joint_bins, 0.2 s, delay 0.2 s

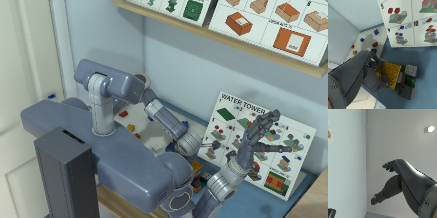R joints 23 20 24 144 32 -13 -49, 294 -416 529, 53 -74 41, -13 41 90, 96, tips 15 -12 123, 21 106 124, 4 106 125, -13 107 122, -28 104 102. L joints -6 95 -107 90 71 -101 139, 434 -18 78, 0 0 -100, -73 -69 0, 15, tips 16 -26 107, 17 -67 108, 6 -45 63, -10 -43 56, -22 -42 51. Torso joints 543. Base. Camera -584 -744 1229, 62 53 -58, 65 -76 1

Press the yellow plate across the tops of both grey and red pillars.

128 128 128 128 128 128 128 255 128 128 128 128 128 128 128 128 128 128 128 128 128 128 128 127 126 127 126 127 128 130 1 128 128 128 128 128 128 128 128 128 128 128 128 128 128 128 128 128 128 128
